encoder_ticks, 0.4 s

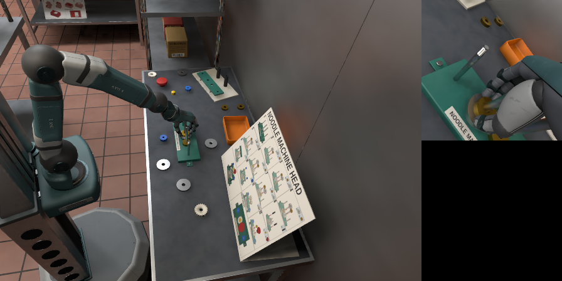R joints 0 5 128 10 0, 526 14 41, 0 0 -100, 100 0 0, 27, tips 15 25 124, 24 67 125, 6 68 125. Torso joints 505. Base. Camera 193 -738 883, 36 58 -73, 89 -46 7
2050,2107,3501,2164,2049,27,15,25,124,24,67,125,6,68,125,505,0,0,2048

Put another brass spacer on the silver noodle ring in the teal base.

2050,2106,3501,2164,2049,37,15,21,125,24,72,125,6,74,125,505,0,0,2048
